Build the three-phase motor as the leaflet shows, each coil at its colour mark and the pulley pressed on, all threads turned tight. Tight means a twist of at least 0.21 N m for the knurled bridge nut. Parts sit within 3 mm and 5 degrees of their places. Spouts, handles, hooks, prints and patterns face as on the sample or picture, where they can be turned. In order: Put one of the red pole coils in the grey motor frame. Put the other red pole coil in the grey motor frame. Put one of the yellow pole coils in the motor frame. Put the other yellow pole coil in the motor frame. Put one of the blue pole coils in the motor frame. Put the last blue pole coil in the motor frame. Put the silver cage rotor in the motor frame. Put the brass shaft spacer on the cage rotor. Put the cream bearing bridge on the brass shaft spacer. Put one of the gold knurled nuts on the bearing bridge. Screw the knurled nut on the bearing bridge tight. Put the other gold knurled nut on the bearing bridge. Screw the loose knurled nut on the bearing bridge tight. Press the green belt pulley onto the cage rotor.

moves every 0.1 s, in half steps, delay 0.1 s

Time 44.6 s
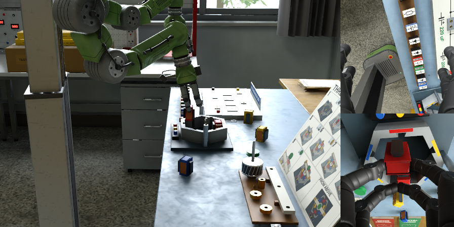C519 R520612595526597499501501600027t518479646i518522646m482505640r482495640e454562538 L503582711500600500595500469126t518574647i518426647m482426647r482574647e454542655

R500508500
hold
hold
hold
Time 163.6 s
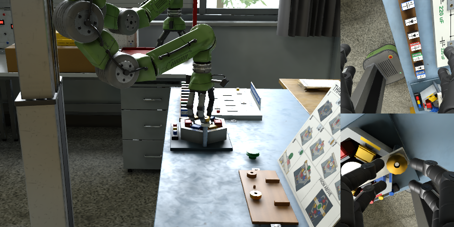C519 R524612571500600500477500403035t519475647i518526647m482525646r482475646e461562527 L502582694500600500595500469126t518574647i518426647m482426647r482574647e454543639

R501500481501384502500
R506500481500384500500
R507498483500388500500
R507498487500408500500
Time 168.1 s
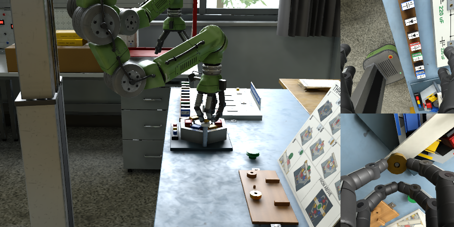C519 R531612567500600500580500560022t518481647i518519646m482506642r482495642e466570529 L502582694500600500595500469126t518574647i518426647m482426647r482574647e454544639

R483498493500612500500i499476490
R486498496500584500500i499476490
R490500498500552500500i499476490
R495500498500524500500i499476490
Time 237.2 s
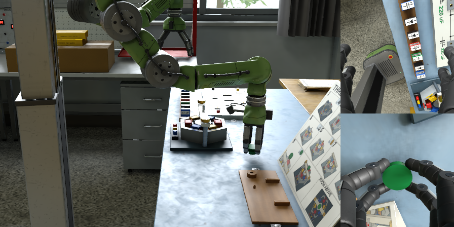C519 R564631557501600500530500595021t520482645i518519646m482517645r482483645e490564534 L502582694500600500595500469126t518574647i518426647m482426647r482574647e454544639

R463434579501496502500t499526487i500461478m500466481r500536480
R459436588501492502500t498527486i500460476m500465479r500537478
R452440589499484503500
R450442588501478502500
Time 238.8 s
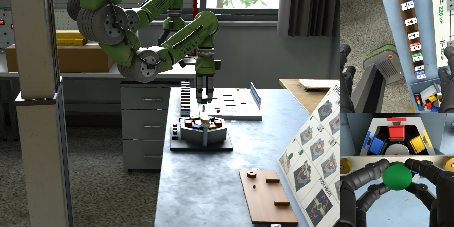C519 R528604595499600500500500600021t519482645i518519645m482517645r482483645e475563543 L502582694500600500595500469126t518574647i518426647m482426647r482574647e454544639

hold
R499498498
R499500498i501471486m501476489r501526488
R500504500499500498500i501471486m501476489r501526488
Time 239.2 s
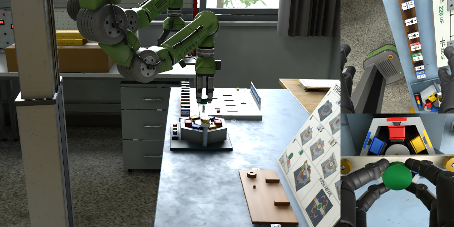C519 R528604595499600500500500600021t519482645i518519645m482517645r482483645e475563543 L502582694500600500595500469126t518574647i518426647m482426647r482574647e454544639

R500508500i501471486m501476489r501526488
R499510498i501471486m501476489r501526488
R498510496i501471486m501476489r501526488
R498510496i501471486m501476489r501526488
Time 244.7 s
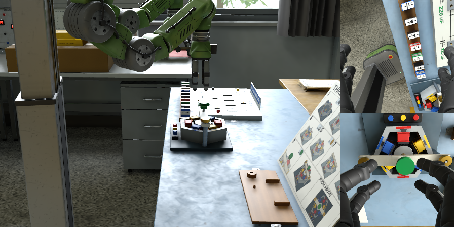C519 R524590591500600500500500600054t518465647i518535647m482535647r482465647e472554540 L502582694500600500595500469126t518574647i518426647m482426647r482574647e454544639

done
